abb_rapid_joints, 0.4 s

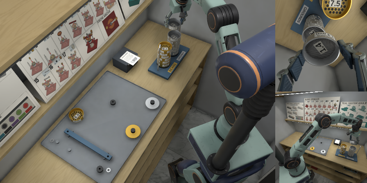R joints 2 43 -6 65 6 58 -3, 712 -62 274, 25 -1 -97, 9 100 1, 79. Torso joints 386. Base. Camera -323 571 1252, 55 -22 -81, -37 -93 0
MoveAbsJ [2.1,43.3,-6.0,64.6,5.6,57.9,-3.2], vmax, fine, tool0;
g_MoveTo 78.6;
Set_torso [386.0];
Set_base [0.0,0.0,0.0];

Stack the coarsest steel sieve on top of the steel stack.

MoveAbsJ [3.7,47.0,-6.2,65.6,6.2,53.0,-3.4], vmax, fine, tool0;
g_MoveTo 71.0;
Set_base [-0.1,-0.2,0.0];
